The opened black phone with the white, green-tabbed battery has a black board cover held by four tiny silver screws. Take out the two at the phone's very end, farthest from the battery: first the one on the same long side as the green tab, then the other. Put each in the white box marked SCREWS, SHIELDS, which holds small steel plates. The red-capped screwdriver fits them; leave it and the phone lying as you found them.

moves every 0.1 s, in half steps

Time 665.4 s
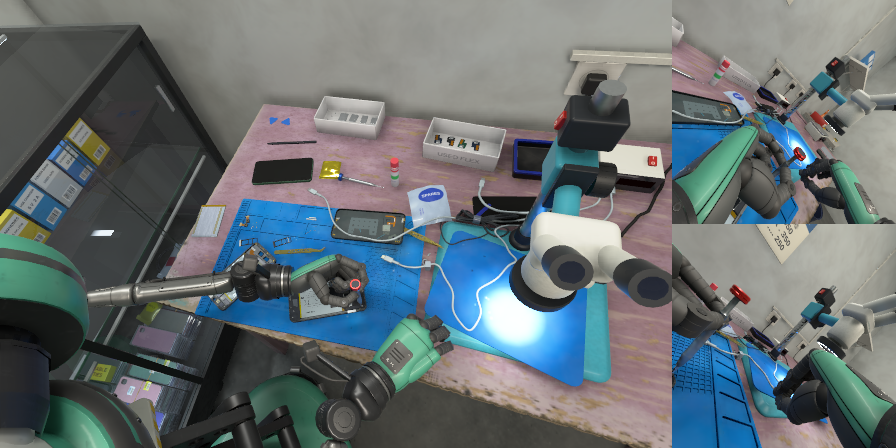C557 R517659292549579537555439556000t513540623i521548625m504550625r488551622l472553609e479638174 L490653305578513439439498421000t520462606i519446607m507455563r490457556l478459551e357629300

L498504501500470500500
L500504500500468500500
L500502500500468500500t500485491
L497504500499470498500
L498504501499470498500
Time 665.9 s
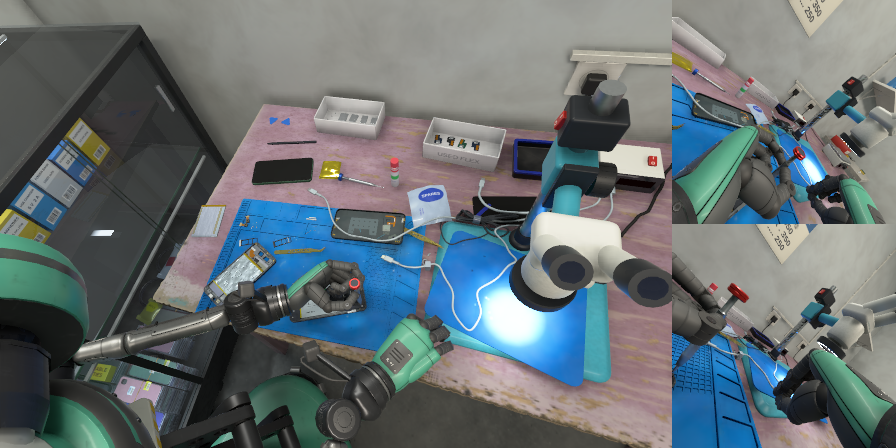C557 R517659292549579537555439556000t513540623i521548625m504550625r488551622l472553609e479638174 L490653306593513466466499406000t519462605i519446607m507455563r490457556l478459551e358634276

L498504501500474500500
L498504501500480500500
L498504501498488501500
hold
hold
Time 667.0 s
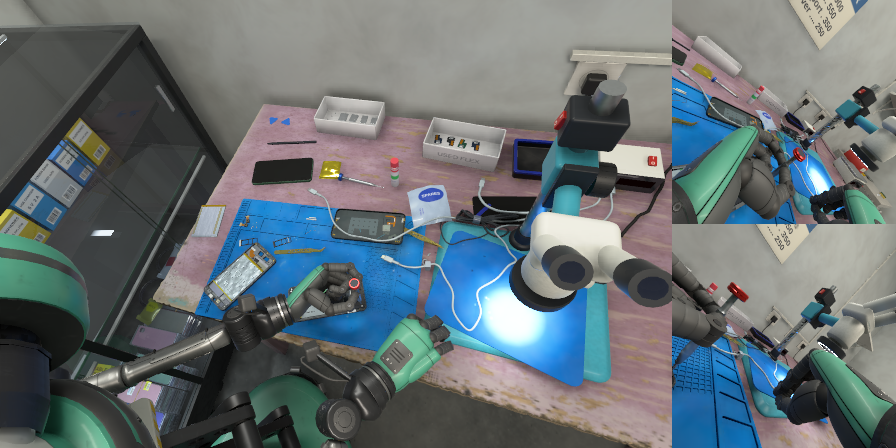C557 R517660292549579537555439556000t513540623i521548625m504550625r488551622l472553609e479638174 L490653306596513477477498403000t518462605i519446607m507455563r490457556l478459551e362634261

L500488500500508500500
L500488500502518499500
L500490500502528499500
L501492502500534500500
L501494502498536501500
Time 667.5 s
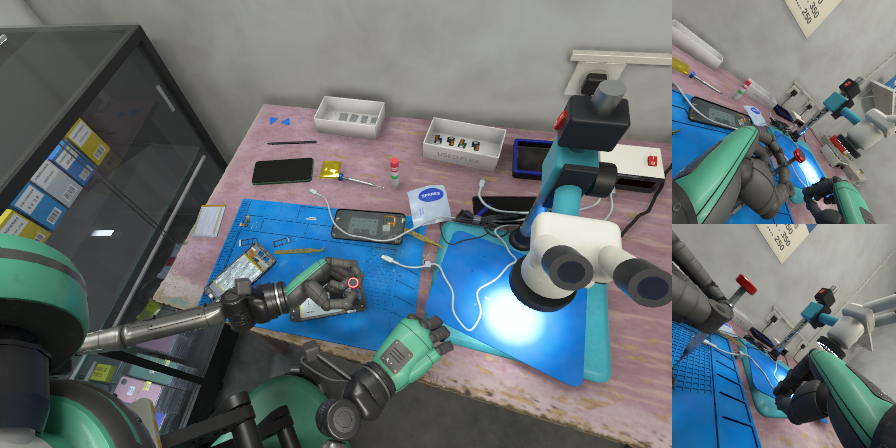C557 R517659292549579537555439556000t513540623i521548625m504550625r488551622l472553609e479638174 L490650306591513460459499409000t518462605i519446607m507455563r490457556l478459551e356632284

L500498500500538500500
L500498500500538500500
L501500502501536502500
L501500502501536502500
L500500500500536500500
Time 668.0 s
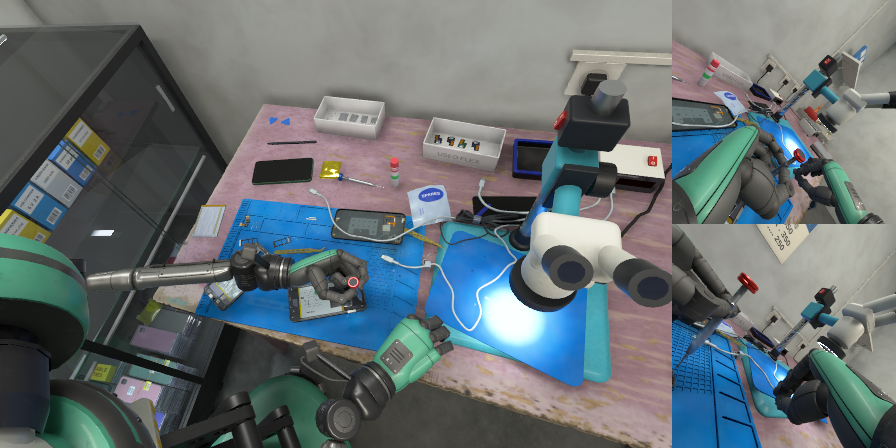C557 R517659292549579537555439556000t513540623i521548625m504550625r488551622l472553609e479638174 L489650305571513431431498428000t518462605i519446607m507455563r490457556l478459551e358625309

L500500500500538500500
L500500500501538502500
L501498502501536502500e535484554
L501500502500536500500
L501500502500536500500
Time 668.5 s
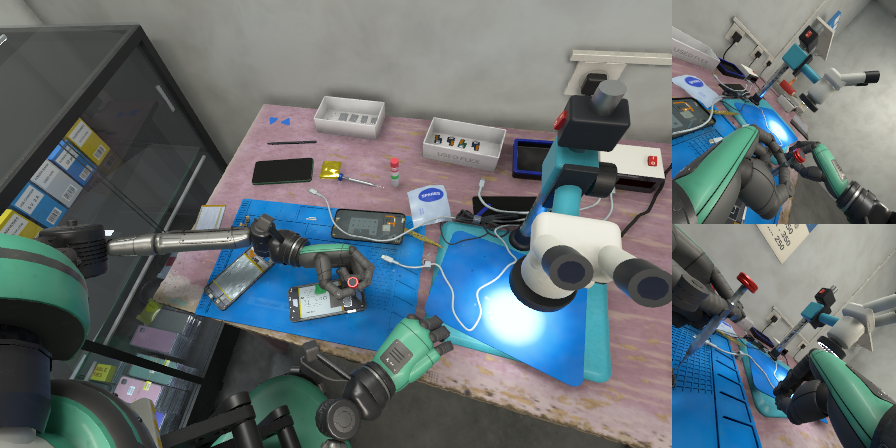C557 R517660292549579537555439556000t513540623i521548625m504550625r488551622l472553609e479638174 L488650304543513411410498456000t518462605i519446607m507455563r490457556l478459551e367622322

L500498500501536502500
L500500500501536502500
L500500500501536502500
L503498500500538500500
L503498500500538500500
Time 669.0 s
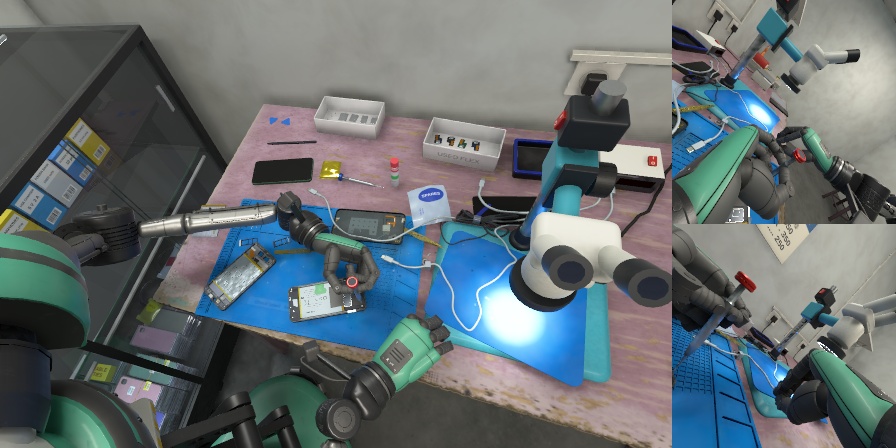C557 R517659292549579537555439556000t513540623i521548625m504550625r488551622l472553609e479638174 L487649304510513401401498490000t518462605i519446607m507455563r490457556l478459551e381622329

L502500499501536502500
L502500499501536502500e562496515
L500498500501536502500
L500498500500536500500
L500500497500538500500
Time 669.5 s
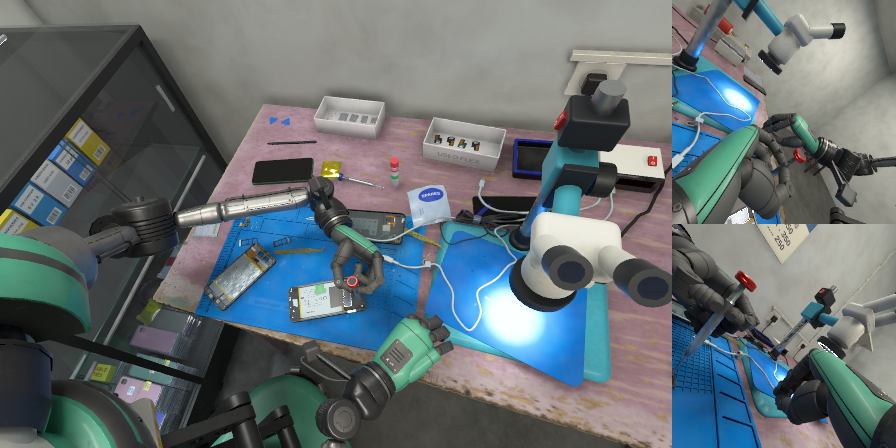C557 R517659292549579537555439556000t513540623i521548625m504550625r488551622l472553609e479638174 L486649304476512404403498524000t518462605i519446607m507455563r490457556l478459551e398622331

L502498499502536499500
L502500499502528499500
L500504497501520502500
L499506498
L500508500
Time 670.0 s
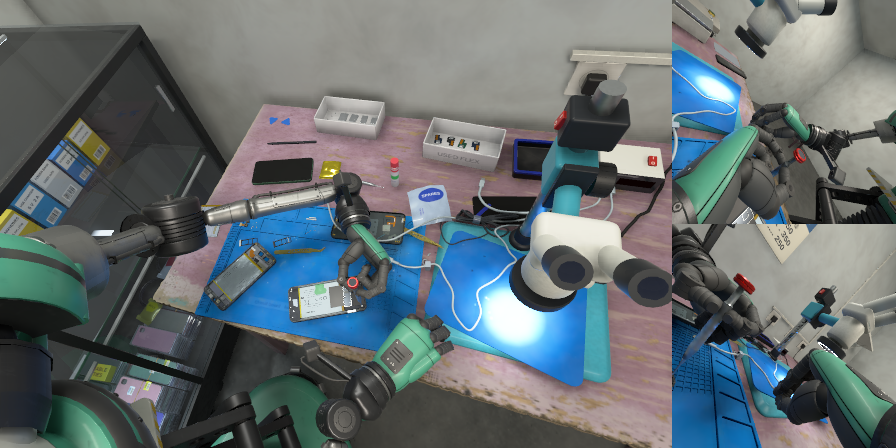C557 R517660292549579537556439556000t513540623i521548625m504550625r488551622l472553609e479638174 L486650304455513412411498545000t518462605i519446607m507455563r490457556l478459551e412622330

L500506500
L500502500
hold
hold
Lt503485492
L500500500
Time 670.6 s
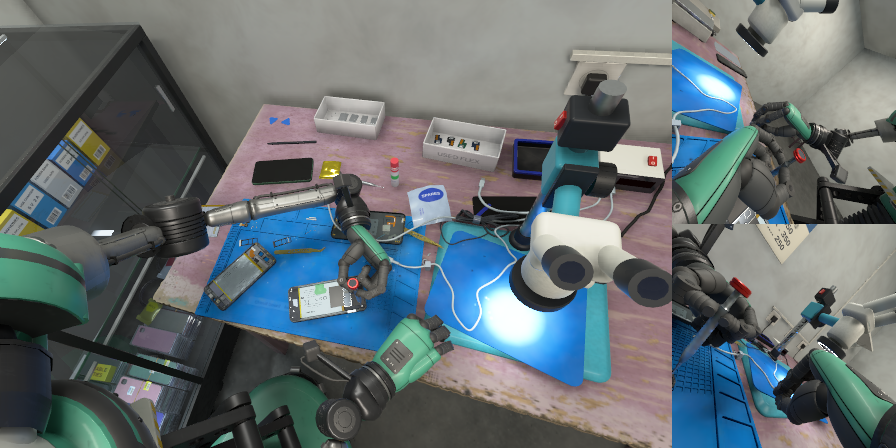C557 R517659292549579537555439556000t513540623i521548625m504550625r488551622l472553609e479638174 L486651304455513412411498545000t518462605i519446607m507455563r490457556l478459551e412622330

hold
hold
L500500500
L500502500
L500502500
L500504500
